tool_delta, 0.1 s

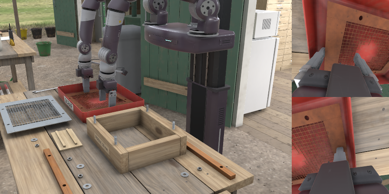R -310 511 1512, -2 100 0, -48 -1 88, 0. L -174 494 1276, -8 99 12, -49 -14 86, 94. Base. Camera 532, 0 34 94, 100 0 0

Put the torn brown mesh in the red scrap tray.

R499499504500500500500 L501501510500500500499 B500500500
